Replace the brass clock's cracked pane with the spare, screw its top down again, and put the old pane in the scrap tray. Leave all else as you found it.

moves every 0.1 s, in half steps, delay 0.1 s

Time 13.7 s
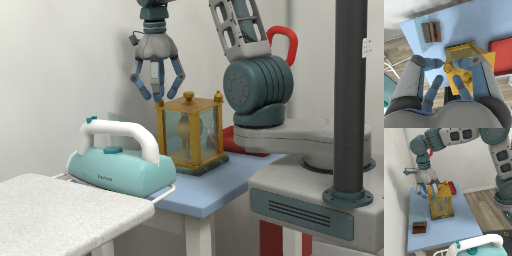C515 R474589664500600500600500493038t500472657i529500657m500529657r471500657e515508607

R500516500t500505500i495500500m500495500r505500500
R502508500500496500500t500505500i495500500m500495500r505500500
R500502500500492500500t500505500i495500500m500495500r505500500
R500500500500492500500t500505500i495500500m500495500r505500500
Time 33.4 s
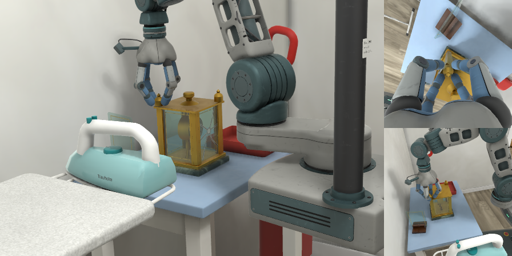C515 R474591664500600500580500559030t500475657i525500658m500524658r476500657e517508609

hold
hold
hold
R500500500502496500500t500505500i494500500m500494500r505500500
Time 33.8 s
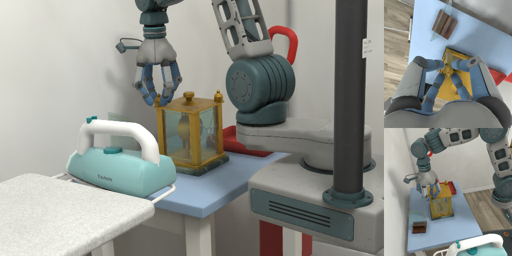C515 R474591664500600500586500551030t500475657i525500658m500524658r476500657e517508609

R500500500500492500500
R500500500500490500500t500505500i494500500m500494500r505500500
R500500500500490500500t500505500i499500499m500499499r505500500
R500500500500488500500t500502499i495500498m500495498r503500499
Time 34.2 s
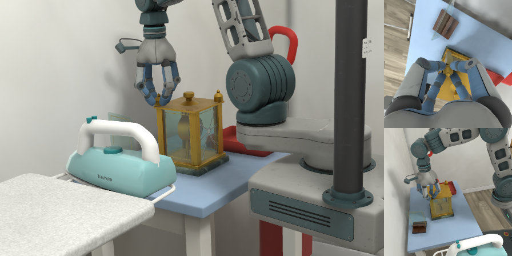C515 R474591664500600500583500556022t500480658i521500658m500521659r479500658e517508609

R500500500500480500500t500506497i488500495m500487494r510500495
R500500500500462500500t500508495i485500493m500483492r513500493
R500498500500440500500m500485493
R500498500500414500500i486500493m500485492r513500493
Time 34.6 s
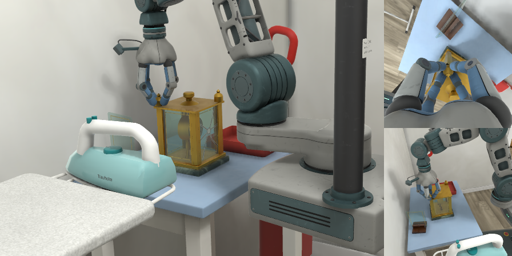C515 R474591664500600500569500572019t500481657i519500658m500519658r481500657e517508610

R500498500500396500500t500509496i484500492m500483491r515500492e505498503
R500496500498386500500t500510495i483500491m500481490r516500491
R500496500498384500500i482500490r517500491
R500496500498384500500
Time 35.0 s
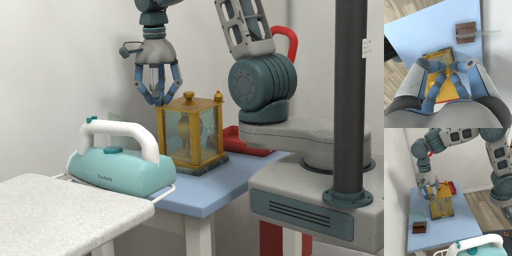C515 R474591664500600500501500600019t500481657i519500657m500519658r481500657e518507611

R500496500500384500500i482500491
R500496500500384500500
R500496500498384500500
R500496500498384500500
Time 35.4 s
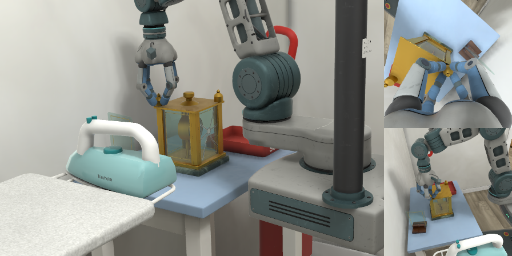C515 R474591664500600500425500567019t500481657i519500657m500519658r481500657e521507613

R500496500498382500500
R500496498500382502500
R500496498500384500500
R500496498500384500500
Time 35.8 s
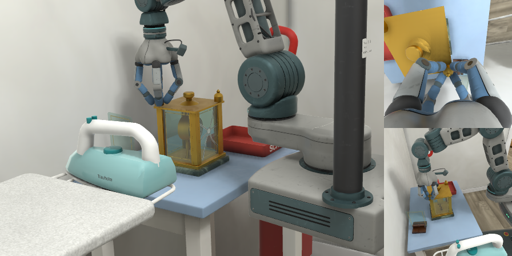C515 R474591664500600500401500487019t500481657i519500657m500519658r481500657e524506616

R500496498498384500500
R500496498498384500500
R500496498500384500500
R500496498500384500500
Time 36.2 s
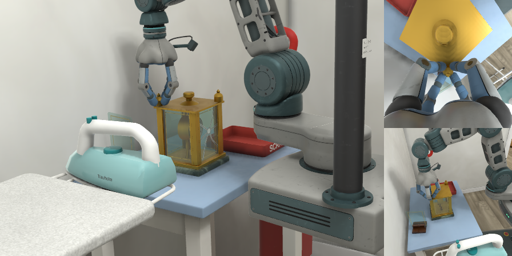C515 R474591664500600500444500417019t500481657i519500657m500519658r481500657e526507618

R500496498500384500500e505500505
R500496498498384500500
R500494498498388500500
R502496500500408500500
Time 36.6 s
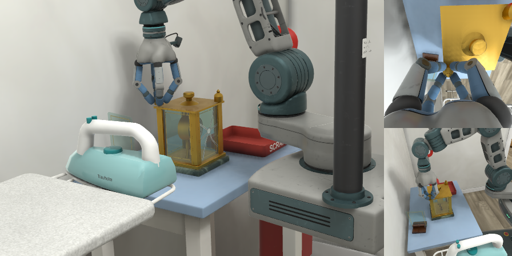C515 R474591664500600500525500403018t500482656i519500657m500519658r481500657e528507620

R502498500500434500500
R500498500500464500500
hold
hold
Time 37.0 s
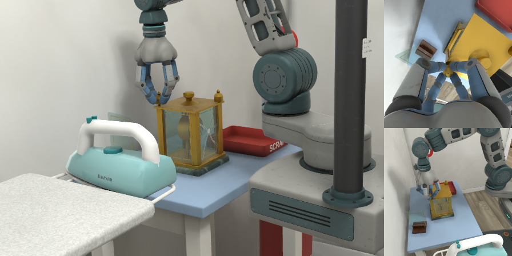C515 R474590664500600500562500421018t500482656i519500657m500519658r482500657e529507622

hold
R500486500
R499474494500510500500
R494478477500540500500
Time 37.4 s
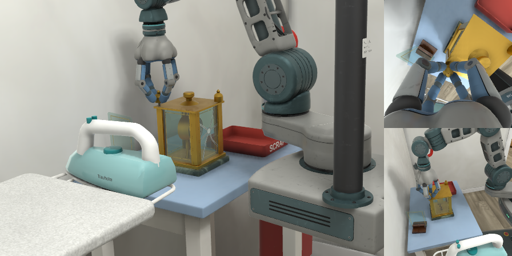C515 R474588664500600500561500421018t500482656i519500657m500519658r482500657e529507621

R487492459500572500500
R483500448500590500500
R481500446500600500500
R481506444500602500500
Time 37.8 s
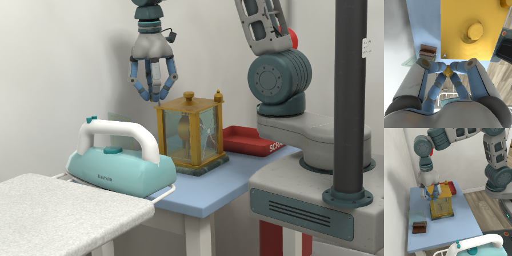C515 R471587655500600500513500401018t500482656i519500657m500519658r482500657e529505616

R483514446500604498500
R486528454500604498500
R488540465502604500500
R493556479502602500500
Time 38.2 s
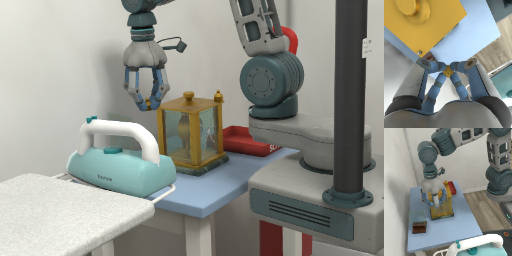C515 R467591645500600500441500419018t500482656i519500657m500519658r482500657e526504609

R496566490500600500500
R500582498500584500500
R500596500500564500500
R500606500500536500500
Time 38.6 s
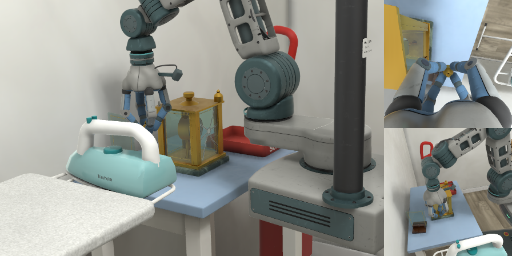C515 R467607643500600500404500473018t500482656i519500657m500519658r482500657e520506608

R500604500
R502588500
R502568500
R502548500
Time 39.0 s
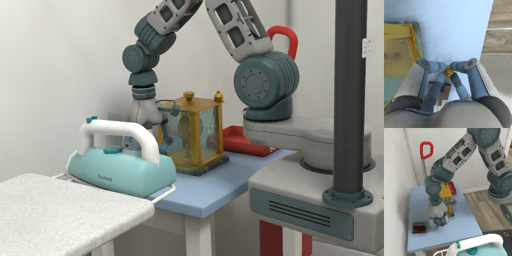C515 R467627643501600499401501483018t500482656i519500657m500519658r482500657e510511614

R500536502
R500524502
R500516500
R500508500
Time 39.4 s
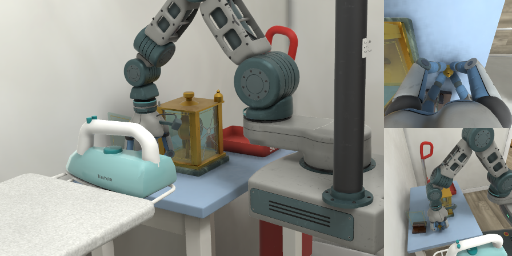C515 R467634643500600500402500483018t500482656i519500657m500519658r482500657e506514617

Rt500509496i481501490r517501491
R500500500
hold
R500500500500502500500t500507497i486501493m500486493r513501494
Rt500502499i495500498m500495498r504500498
